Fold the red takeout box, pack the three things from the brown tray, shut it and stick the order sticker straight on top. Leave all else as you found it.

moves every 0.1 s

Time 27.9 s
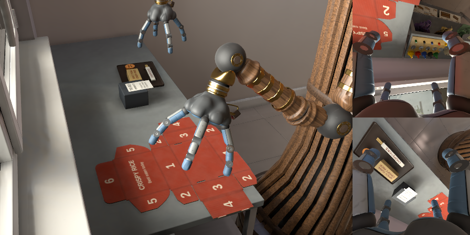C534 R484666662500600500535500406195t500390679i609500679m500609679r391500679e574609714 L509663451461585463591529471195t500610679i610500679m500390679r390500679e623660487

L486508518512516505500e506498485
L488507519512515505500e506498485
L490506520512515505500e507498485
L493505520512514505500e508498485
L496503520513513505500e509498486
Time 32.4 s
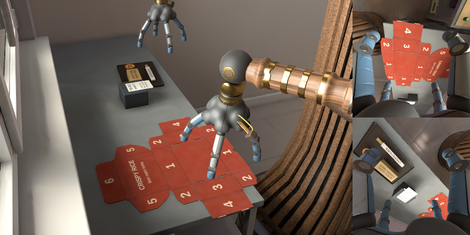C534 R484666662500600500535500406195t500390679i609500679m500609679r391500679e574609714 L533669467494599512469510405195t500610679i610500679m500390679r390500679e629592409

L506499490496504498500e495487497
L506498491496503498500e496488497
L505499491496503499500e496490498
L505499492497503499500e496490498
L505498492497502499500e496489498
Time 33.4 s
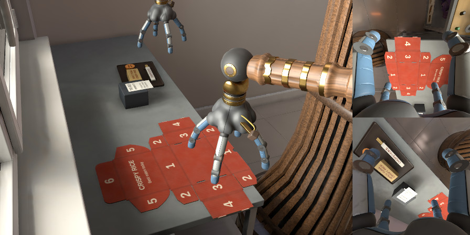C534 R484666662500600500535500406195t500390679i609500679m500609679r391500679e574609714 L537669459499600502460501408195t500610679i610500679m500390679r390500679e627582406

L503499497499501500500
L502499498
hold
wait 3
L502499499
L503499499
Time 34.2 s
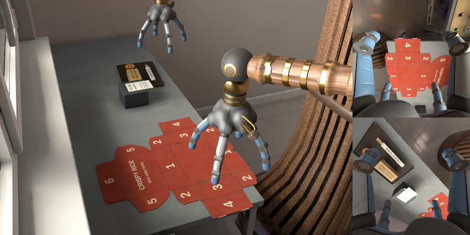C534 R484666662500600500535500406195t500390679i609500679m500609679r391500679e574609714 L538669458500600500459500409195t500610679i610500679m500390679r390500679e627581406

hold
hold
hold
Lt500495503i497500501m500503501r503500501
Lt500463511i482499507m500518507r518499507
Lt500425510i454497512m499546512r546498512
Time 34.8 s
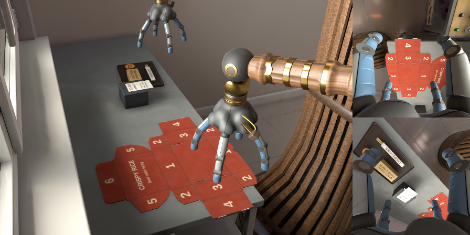C534 R484666662500600500535500406195t500390679i609500679m500609679r391500679e574609714 L538669458500600500459500409165t500586688i599499683m500401683r401499683e627581406

Lt500397492i430495508m499570508r570497508
Lt500403471i436496502m499564502r564497502
Lt500442474i464498499m500536499r536498499
Li486499499m500515499r515500499
Lt500490492i497500500m500503500r503500500
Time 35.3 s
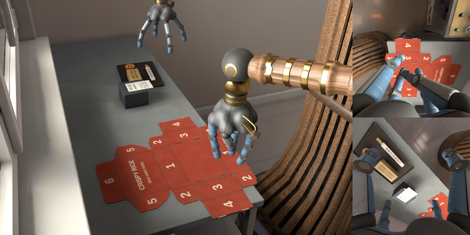C534 R484666662500600500535500406195t500390679i609500679m500609679r391500679e574609714 L538668458500600500459500409000t500477665i533495690m499467690r467496690e627581406

Lt500495495
Rt500505502i497500501m500497501r503500501 Lt500496496
Rt500537511i487501506m500487506r513501506 Lt500496496
Rt500576510i460503512m499460512r540502512 Lt500498499
Rt500603493i436505510m499436510r564503510
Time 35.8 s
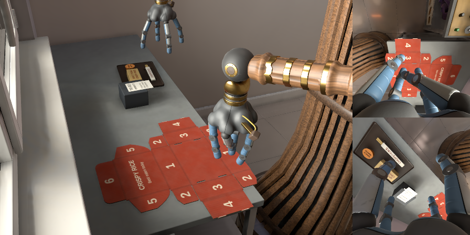C534 R484666662500600500535500406145t500430690i595501685m500595685r405501685e574609714 L538668458500600500459500409000t500475663i532495690m499466690r468496690e627581406

Rt500597471i438504504m499438504r562503504 Lt500497498
Rt500557474i462502500m500462500r538502500 Lt500495496
Lt500497497
Rt500511491i492500499m500492499r508500499
Rt500507494 Lt500497497
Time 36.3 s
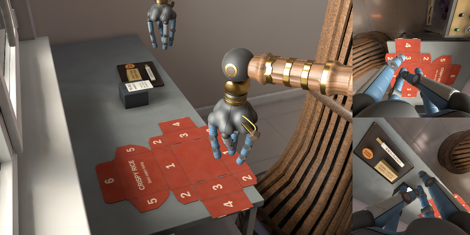C534 R484666662500600500535500406000t500526662i534505690m499536690r466504690e574609714 L538668458500600500459500409000t500475663i532495690m499466690r468496690e627581406

R501499494500499500500 L497500498
R499500482500496500500t500502498 L488502495t500498498
R497502468500493500500t500503497 L477505491500500499500
R496503457500491500500 L467508488
R495503451500489500500 L462511486t500495496
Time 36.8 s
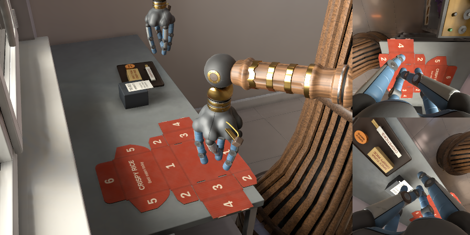C534 R482667647501600500546500411000t500526662i533505690m499536690r467504690e567610710 L526671454501600500459501409000t500475663i532495690m499466690r468496690e620582408

R496503449500489501500t500503498 L462513486e470504513
R496503449500489501500 L469519489499500501500t500497498e472507514
R496503449500489500500t500503497m500497499 L481529493t500497498e481514513
R496503449500489500500t500501499 L492534496t500496497
R496502449499489501500t500503497 L498529498
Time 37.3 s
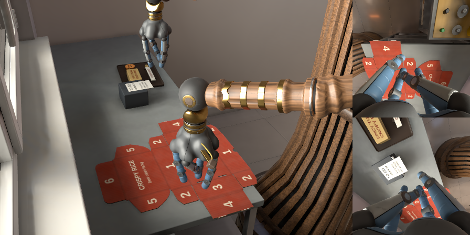C534 R479670618501600501564500423000t500526662i533505690m499535690r467504690e549611697 L513686449502600500459501409000t500473661i532495690m499465690r468496690e608588415

R496502449499489501500t500503497 L501519499t500497497m500502499
R496503449499489500500e468496468 L502508500t500498498
R496503449500489500500t500501498 Lt500498497
R495503449500489501500t500501499
R495503449499489501500t500501499 Lt500499499
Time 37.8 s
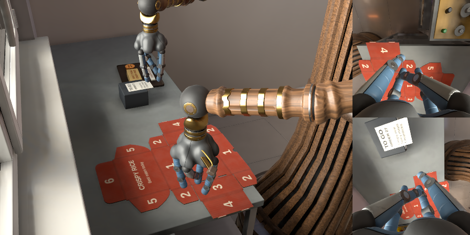C534 R476672592501600501578500437000t500526662i533505690m499535690r467504690e533609679 L513689449501600500459500409000t500473661i532495690m499465690r468496690e608591416

R496503449499489501500 Lt500497498
R496504449499489501500 Lm500502500
R496504449499488501500 Lt500499499
R496511456499490500500 Lt500498498m500502500
R497525468500493500500e490503468
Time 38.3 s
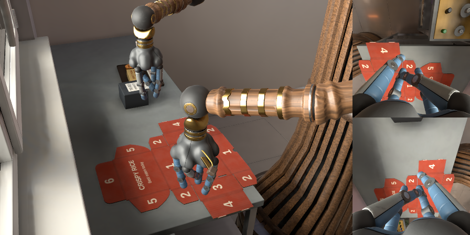C534 R473677563501600501590499456000t500526662i533505690m499535690r467504690e521608657 L513689449501600500459500409000t500473661i532495690m499464690r468496690e608591416

R498534481500496501500e497508478 Lt500498499m500503500
R500532493499498501500e503511489
R502523500 Lt500497497m500505499
R501510503 Lm500503499
Lt500498497m500502499
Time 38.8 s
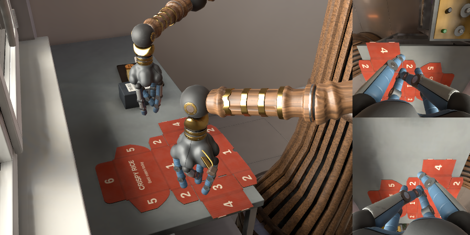C534 R472689559501600500591500459000t500526662i533505690m499535690r467504690e521612651 L513689449501600500459500409000t500473661i532495690m499464690r468496690e609591416

Lm500504499
Lt500499499m500503499
Lt500495495
hold
R502498501 L500499502t500496496
Lt500498498m500502500
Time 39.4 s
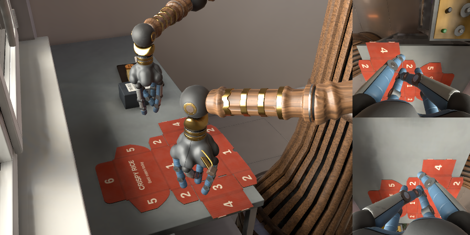C534 R472689559500600500591500459000t500526662i533505690m499535690r467504690e521612652 L513689449501600500459500409000t500471659i532495690m499464690r468496690e608591416

Lm500502500
Lm500502500
hold
R501501500 L501500501m500503499
R502510501 L502509501m500504499
R503522501 L503521502m500503499
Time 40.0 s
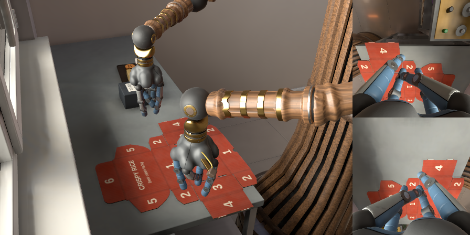C534 R473692560501600500591500459000t500526662i533505690m499535690r467504690e522613651 L513693449501600500459500409000t500472659i532495690m499464690r468496690e608592416

R504534500 L503533503m500502500e494517510
R504540499 L503540503e494520512
R503534500 L502535502m500502500e495518511
R503525501 L503525502m500504499
R502515501 L502515501
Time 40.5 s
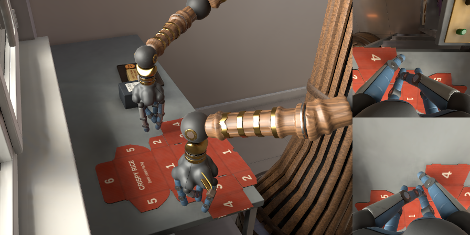C534 R474710559501600500591499459000t500526662i533505690m499535690r467504690e526620648 L514710450501600500459500409000t500472659i532495690m499464690r468496690e607601421

R502509501 L502510501
R501507501 L501507500m500502499
R501507501 L501507501
R501507501 L501507501
R501507501 L501506501m500506499
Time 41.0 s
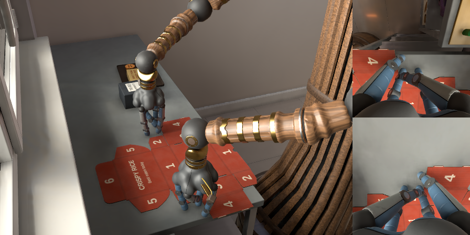C534 R474715559501600500591500459000t500526662i533505690m499535690r468504690e527622647 L514715450501600500459500409000t500471659i532495690m499464690r469496689e607604423

R501504500 L501504501
L501503500m500506499
R501502500m500497500 Li500499500m500502500r499499500
hold
Rt500502498i499501499m500496499 Lm499503499
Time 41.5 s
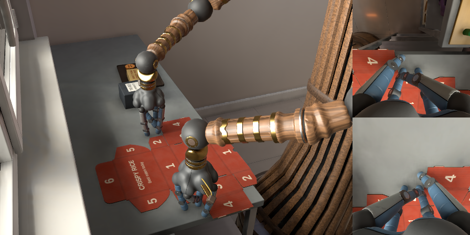C534 R474715559501600500591499459000t500525662i532505690m499534690r468504690e527623647 L514715450501600500458501409000t500472659i532495690m500465690r469496689e607604423

R504501499m500496499 L502502503
R506500498 L504501506
R508500498t500502499m500496499 L504501507t500498498m499502500r498499501
R508500498t500501499i501500501 L504500507m500501500
R507500498t500501499 L505501508m500501500r498498501
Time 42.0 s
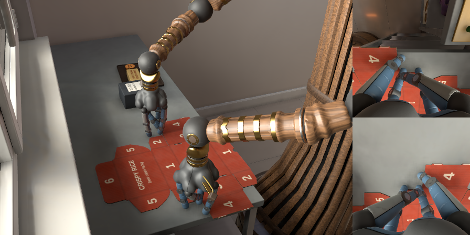C534 R476715558500600500591500459000t500525662i532506690m499533690r468503690e528623647 L515715453500600500459500409000t500472659i532495690m499465690r468498690e607604423

R507500498t500503497 L504501507t500499498m500504499r497498500
R507500499t500501499m500498499 L504501505m500504499r496497501
R505500502m500499499r499502500 L505501504t500499499m500505499
R506500504i501500500m500500499 L507501505t500500499m500503499r498497500
R509500506t500501499i502500500m500499499r500502499 L509501507t500500499m500499500r496497500
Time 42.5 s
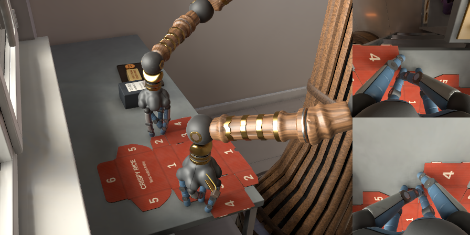C534 R479715558500600500591500459000t500526662i531505690m499534689r468503690e529624648 L518715455500600500459500409000t500473660i532494690m499466689r466498690e609605422

R512500508t500501499e503500508 L512501508m500500499r496496500
R514500509500500500500t500501499i501500500m500497500 L515501510r500496499
R515500510t500501499 L516501511t500499499r502496499e503501499
R516500511t500501500i502501500m500496500r502501499 L517501511t500499500e503500498
R517500511m500498500 L517500511r502498500
